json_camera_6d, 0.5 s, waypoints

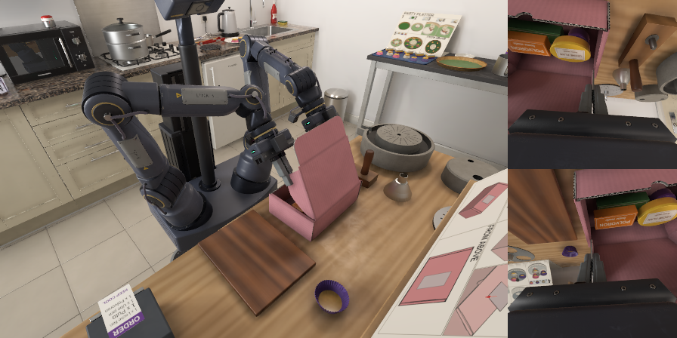R 91 28 688, 47 88 4, 75 -42 50, 2. L 243 -59 798, 48 88 5, 71 -42 56, 2. Base. Camera 586, -3 -80 -60
{"right": {"position": [0.091, 0.028, 0.688], "rotation": [-0.461, 0.202, 0.864, 0.754, -0.424, 0.501], "gripper": 0.002}, "left": {"position": [0.243, -0.059, 0.798], "rotation": [-0.512, 0.230, 0.828, 0.713, -0.425, 0.558], "gripper": 0.002}, "base": [0.000, 0.000, 0.000]}

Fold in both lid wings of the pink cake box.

{"right": {"position": [0.079, 0.042, 0.717], "rotation": [-0.310, 0.440, 0.843, 0.749, -0.433, 0.502], "gripper": 0.000}, "left": {"position": [0.230, -0.045, 0.827], "rotation": [-0.363, 0.462, 0.809, 0.716, -0.417, 0.559], "gripper": 0.000}, "base": [0.000, 0.000, 0.000]}
